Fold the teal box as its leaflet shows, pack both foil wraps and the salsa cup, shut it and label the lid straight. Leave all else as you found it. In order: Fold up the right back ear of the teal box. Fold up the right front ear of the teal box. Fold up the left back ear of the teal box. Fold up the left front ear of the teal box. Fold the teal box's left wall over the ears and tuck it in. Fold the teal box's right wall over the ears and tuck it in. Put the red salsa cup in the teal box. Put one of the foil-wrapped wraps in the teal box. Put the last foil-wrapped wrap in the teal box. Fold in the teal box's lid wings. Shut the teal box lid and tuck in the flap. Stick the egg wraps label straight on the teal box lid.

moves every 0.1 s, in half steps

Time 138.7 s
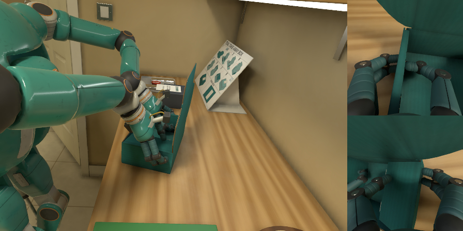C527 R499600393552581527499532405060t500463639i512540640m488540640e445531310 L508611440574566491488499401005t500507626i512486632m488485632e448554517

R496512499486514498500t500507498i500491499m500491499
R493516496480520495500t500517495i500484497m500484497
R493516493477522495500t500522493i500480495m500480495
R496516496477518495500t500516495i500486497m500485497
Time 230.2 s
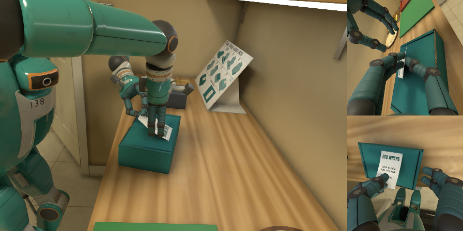C527 R493577392504596527501527404070t500456644i512543645m488543645e446512317 L480586412547541422435576500000t500506645i512494646m488492646e436553531

R500500500 L490526502e487534502
L493528502e486534501
L494528500e487532499
L497514500e493518499
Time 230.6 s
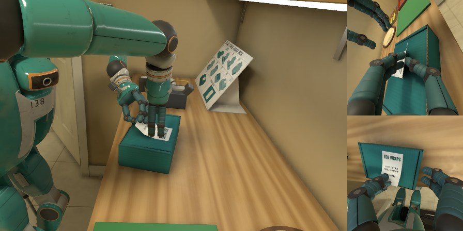C527 R493577392504596527501527404070t500456644i512543645m488543645e445512317 L479592413547540422435576500000t500506645i512494646m488492646e433561531

Le497506500
hold
hold
hold
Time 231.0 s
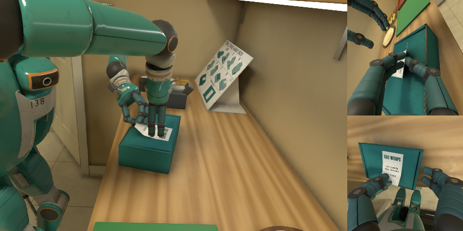C527 R493577392504596527501527404070t500456644i512543645m488543645e445512317 L479592413547540422435576500000t500506645i512494646m488492647e433561531

R513518539499506501500 L503500500t500494497i500507497m500505498e500504500
R524534580497512503500e541510579 L503496500t500498499i500502499m500502499e499506499
R529542598496516504500e545514596 L504496501t500501500i500499500m500499500e499506499
R528538594497516503500e536518593 L504494501t500502500i500498500m500497500e499506499
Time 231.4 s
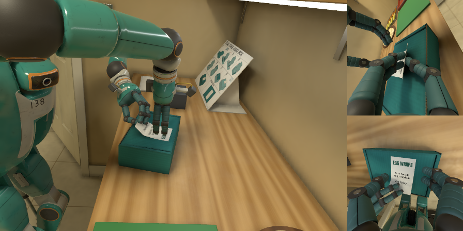C527 R497583406503597525493525404070t500456644i512543645m488543645e452514331 L479592413547540422435576500000t500507645i512493646m488492646e432562531

R518536571497510503500 L504498501t500503500i500497500m500496500e499508499
R512530546499506501500 L506496500t500504500i500495500m500495500e499506499
R507524522500504500500 Lt500509500i500493500m500494500e499502499
R503522506 Lt500510500i500494500
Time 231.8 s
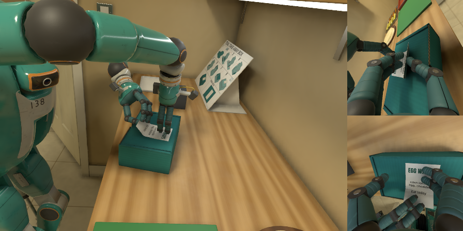C527 R500590417503597524487524404070t500456644i512543645m488543645e456518343 L480591413547540422435576500007t500512645i512489646m488487646e432564531

R501520499 Lt500509500
R500520500 Lt500506500
R500520500m500501501 Lt500504501i500498501
hold
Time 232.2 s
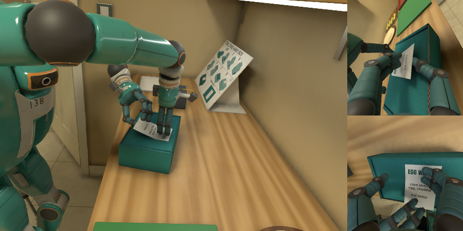C527 R500592417504597523487523404069t500456644i512542644m488542644e456519344 L480591413547541422435576500018t500520645i512485646m488484646e432563531

Ri500501502
R500514500 L501498499t500500501
R500502500m500503501
R496488502i500502502m500503501 Lt500499501
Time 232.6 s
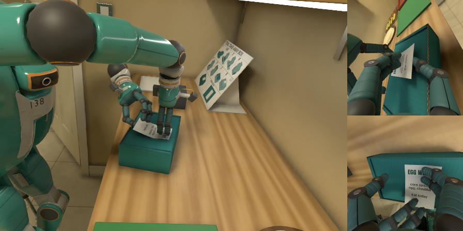C527 R500591417503597522487522403069t500456644i512542645m488542645e456519344 L479591413547541422435576500019t500520646i512484647m488484646e432564531

R468482506i500502502m500503501 Lt500498500
R441480508m500500501 Lt500498500
R454494506i500500499m500499500 Lt500497500
R482510502i500499499
